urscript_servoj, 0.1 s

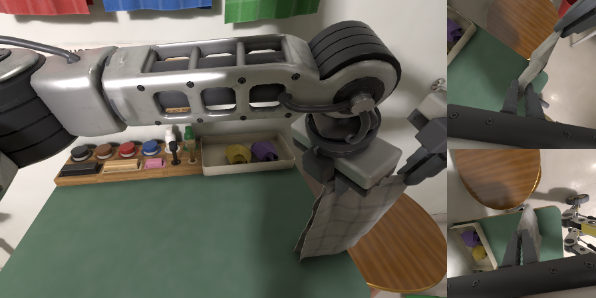R joints 82 93 -60 131 -84 96 131, 323 -359 1021, 22 -1 -98, -98 4 -22, 6. L joints 99 -13 -83 89 -98 75 -146, 329 -229 1020, 19 -39 -90, -94 -35 -5, 12. Torso joints 378. Base. Head -10 37. Camera 126 -15 1265, 79 -14 -60, -17 -98 0
servoj([1.4271, 1.6169, -1.0510, 2.2794, -1.4589, 1.6837, 2.2845]) # right
rq_move(242) # right
servoj([1.7285, -0.2230, -1.4475, 1.5486, -1.7045, 1.3079, -2.5532]) # left
rq_move(226) # left
set_torso([0.378])
set_base([0.000, 0.000, 0.0000])
set_head([-0.1741, 0.6463])

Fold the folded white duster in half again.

servoj([1.4271, 1.6169, -1.0510, 2.2790, -1.4592, 1.6847, 2.2844]) # right
rq_move(240) # right
rq_move(232) # left
set_base([0.000, 0.000, 0.0005])
